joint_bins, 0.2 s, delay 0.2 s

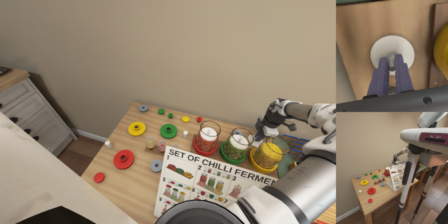R joints 35 110 -141 73 -48 52 -98, 840 -142 33, 1 0 -100, -94 -35 -1, 11. Torso joints 679. Base. Camera 239 41 671, 59 35 -72, 51 -86 0

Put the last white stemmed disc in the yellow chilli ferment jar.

139 132 150 133 114 144 133 0 128 128 128 128
